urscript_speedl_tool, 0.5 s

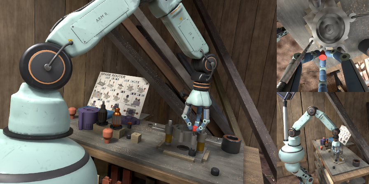R 248 270 808, 0 100 0, 100 0 7, 16, tips 0 -17 146, 13 8 146, -14 8 146. Base. Camera 422, 2 18 98, 100 -9 0

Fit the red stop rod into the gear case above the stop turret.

speedl(in_tool([0.000, 0.000, 0.030, 0.00, 0.00, 0.00]), a=5)
rq_move(253)
set_thumb([0.000, 0.000, 0.000])
set_index([0.000, 0.000, 0.000])
set_middle([0.000, 0.000, 0.000])
set_base([0.000, 0.000, 0.000])
